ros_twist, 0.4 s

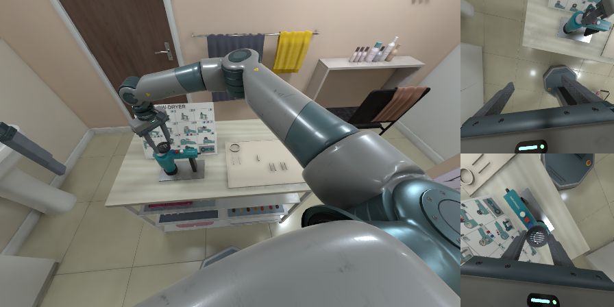R 655 65 1062, 0 0 -100, -46 89 0, 58. L 463 330 1275, 0 0 -100, 0 -100 0, 128. Base. Head -24 52. Camera 125 -27 1581, 56 -25 -79, -40 -91 0

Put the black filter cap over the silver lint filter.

right_twist: {linear: {x: 0.014, y: 0.033, z: -0.042}, angular: {x: 0.00, y: 0.00, z: 0.10}}
right_gripper: {position: 0.048}
left_twist: {linear: {x: 0.000, y: 0.000, z: 0.000}, angular: {x: 0.00, y: 0.00, z: 0.00}}
left_gripper: {position: 0.128}
cmd_vel: {linear: {x: 0.000, y: 0.000}, angular: {z: 0.000}}
head: {pan: 0.00, tilt: 0.00}
